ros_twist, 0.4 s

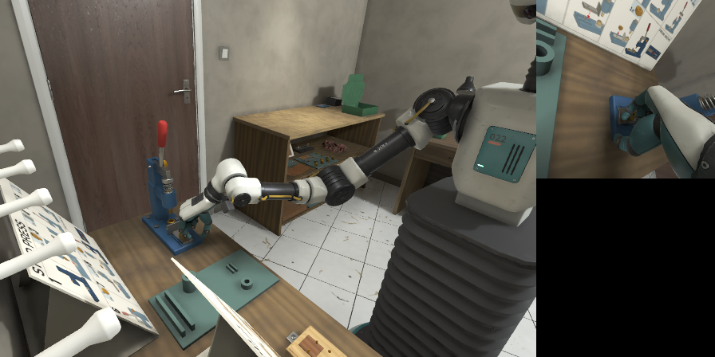R 588 -503 46, -6 -13 -99, 91 -41 0, 17, tips 14 22 124, 16 63 124, 6 43 74, -10 40 66, -21 39 60. Base. Camera 846 147 559, -56 -71 -42, -80 59 7

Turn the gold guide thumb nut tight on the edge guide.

twist: {linear: {x: 0.014, y: 0.003, z: -0.003}, angular: {x: 0.00, y: 0.00, z: 0.00}}
gripper: {position: 0.023}
thumb: {thumb_x: 0.000, thumb_y: 0.000, thumb_z: 0.000}
index: {index_x: 0.002, index_y: -0.002, index_z: 0.001}
middle: {middle_x: 0.000, middle_y: 0.000, middle_z: 0.000}
ring: {ring_x: 0.000, ring_y: 0.000, ring_z: 0.000}
little: {little_x: 0.000, little_y: 0.000, little_z: 0.000}
cmd_vel: {linear: {x: 0.001, y: 0.000}, angular: {z: 0.002}}
